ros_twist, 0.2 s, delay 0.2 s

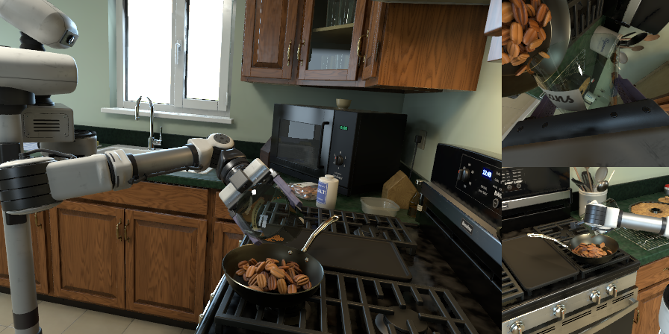R 512 -547 188, 6 -90 -42, 61 -30 73, 94. Camera 120 -1009 417, 56 80 -21, 82 -56 7

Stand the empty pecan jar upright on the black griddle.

twist: {linear: {x: 0.092, y: 0.082, z: 0.003}, angular: {x: 0.39, y: -0.60, z: 0.04}}
gripper: {position: 0.084}
